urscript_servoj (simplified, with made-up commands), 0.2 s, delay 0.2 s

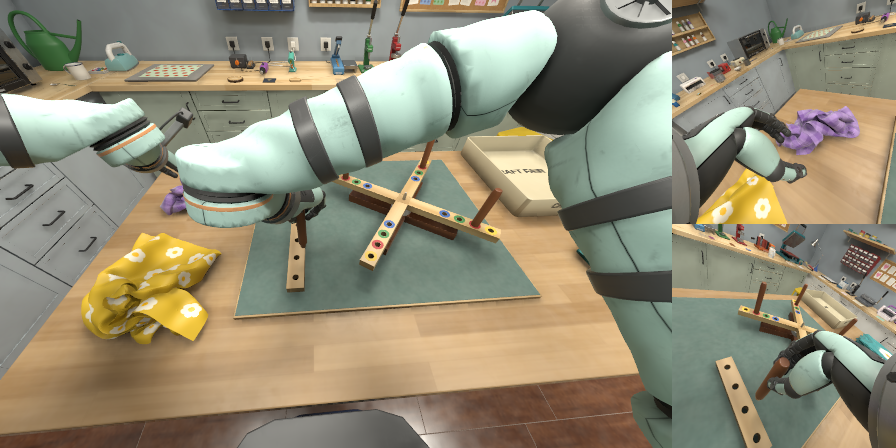R joints 130 27 -93 104 -134 120 -55, 467 33 166, 30 18 -94, 51 -86 0, 14, tips 13 26 105, 20 54 105, 5 52 105. L joints 125 74 -115 107 -137 78 -68, 610 291 164, 39 -22 -90, -50 -86 0, 43, tips 12 -12 105, 20 -67 106, 5 -67 105. Torso joints 196. Base. Head -5 37. Camera 176 -4 455, 68 -7 -73, -8 -100 2
right: servoj([2.2680, 0.4737, -1.6242, 1.8074, -2.3448, 2.0898, -0.9622])
right: rq_move(209)
right: set_thumb([0.013, 0.026, 0.105])
right: set_index([0.020, 0.054, 0.105])
right: set_middle([0.005, 0.052, 0.105])
left: servoj([2.1894, 1.2896, -2.0125, 1.8630, -2.3830, 1.3634, -1.1850])
left: rq_move(120)
left: set_thumb([0.012, -0.012, 0.105])
left: set_index([0.020, -0.067, 0.106])
left: set_middle([0.005, -0.067, 0.105])
set_torso([0.196])
set_base([0.000, 0.000, 0.0000])
set_head([-0.0797, 0.6391])

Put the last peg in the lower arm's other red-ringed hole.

right: servoj([2.2711, 0.7399, -1.6418, 2.0542, -2.3664, 2.0861, -0.9711])
right: rq_move(216)
right: set_thumb([0.013, 0.028, 0.105])
left: servoj([2.1913, 1.2923, -2.0126, 1.8642, -2.3828, 1.3637, -1.1866])
left: set_index([0.020, -0.068, 0.106])
left: set_middle([0.005, -0.068, 0.105])
set_base([0.000, 0.000, 0.0004])
set_head([-0.0790, 0.6367])
